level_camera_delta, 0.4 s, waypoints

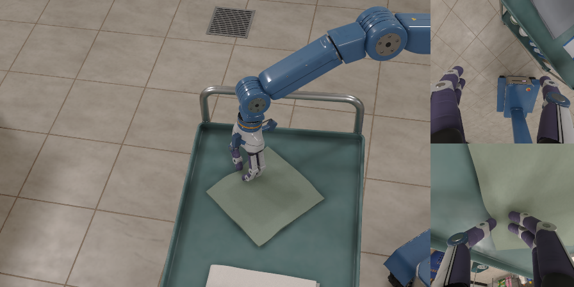R -32 1431 1104, -13 98 -15, 61 -4 -79, 19, tips 0 -18 145, 12 19 146, -12 17 146. L 348 1436 607, 0 100 0, -53 0 85, 126, tips 0 75 145, 12 -74 147, -12 -74 147. Camera 2261, -6 77 64, 100 7 0

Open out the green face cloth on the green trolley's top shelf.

R498490502500500501505t500497501i500503500m500503500 L500500500500500500500
